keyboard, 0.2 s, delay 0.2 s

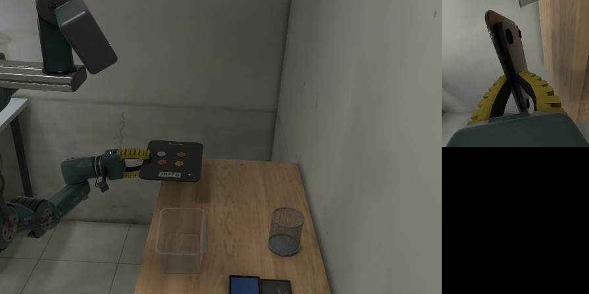R -171 673 1107, 98 -20 0, 20 98 0, 12. Base. Camera 775, 3 49 87, 100 -5 0

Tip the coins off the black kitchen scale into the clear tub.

> a9 s39 q1 x10
